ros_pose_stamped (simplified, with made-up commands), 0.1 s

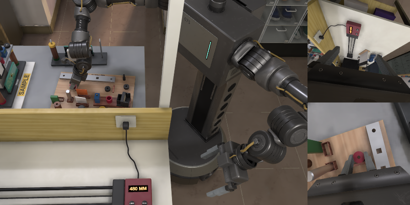R 564 -390 25, 30 -29 -91, -70 -72 0, 31. L 498 454 383, 47 -33 -82, 57 82 0, 110. Base. Camera 867 605 1226, -38 -44 -81, -79 61 4
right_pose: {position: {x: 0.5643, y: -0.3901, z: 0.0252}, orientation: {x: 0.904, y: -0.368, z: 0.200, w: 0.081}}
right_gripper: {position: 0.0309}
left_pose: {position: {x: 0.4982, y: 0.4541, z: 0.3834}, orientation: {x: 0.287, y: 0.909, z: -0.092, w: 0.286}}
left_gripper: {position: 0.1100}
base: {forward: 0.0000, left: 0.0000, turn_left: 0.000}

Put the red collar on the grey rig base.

right_pose: {position: {x: 0.5627, y: -0.3907, z: 0.0441}, orientation: {x: 0.903, y: -0.372, z: 0.200, w: 0.082}}
right_gripper: {position: 0.0211}
left_pose: {position: {x: 0.4983, y: 0.4542, z: 0.3833}, orientation: {x: 0.287, y: 0.909, z: -0.092, w: 0.286}}
